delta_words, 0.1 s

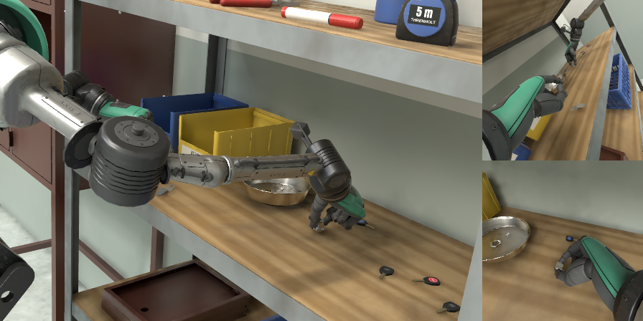R 196 469 1086, -26 87 41, 84 0 54, 6, tips 15 32 124, 16 60 125, 6 45 63, -10 43 56, -22 42 51. L -160 422 1239, 45 89 -11, -85 46 24, 0, tips 33 -78 95, 29 -110 121, 5 -40 64, -10 -37 59, -22 -37 55. Camera 493, 3 32 95, 100 -9 0

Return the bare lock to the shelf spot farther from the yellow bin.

R right 1 down 3 near 1 close 6t501512496i501488496m500500500r500500500l500500500 L right 0t500500500i500500500m500499500r500500500l500500500
